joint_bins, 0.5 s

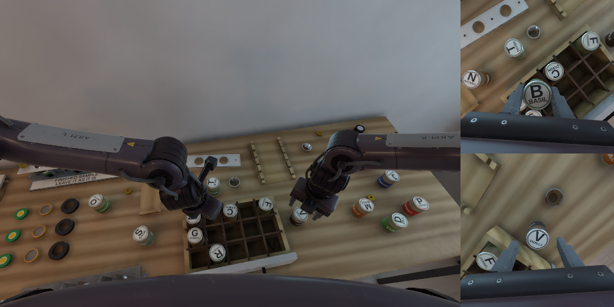R joints 91 52 -125 115 -58 -13 4, 368 -226 105, 0 0 -100, -57 -82 0, 66. L joints 84 36 -111 125 -60 -31 137, 364 57 157, 25 -18 -95, -57 -82 1, 45. Torso joints 867. Base. Head 0 55. Camera 128 -1 747, 57 0 -82, 0 -100 0

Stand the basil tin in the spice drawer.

108 126 134 116 135 120 119 154 113 122 112 107 158 117 103 80 128 128 128 128 128 128
